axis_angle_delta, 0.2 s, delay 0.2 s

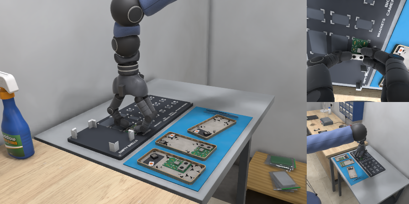R 824 -4 18, -1 0 -100, -96 -29 1, 24, tips 0 -26 158, 15 16 160, -15 25 160. Base. Camera 231 508 407, 65 -67 -36, -73 -69 -4

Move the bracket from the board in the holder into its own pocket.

position: 0.5 -2.3 3.0; gripper: 2.0; thumb: 0.0 0.1 -0.1; index: 0.0 -0.1 -0.1; middle: 0.0 -0.3 -0.1
base: 0.0 0.0 0.0
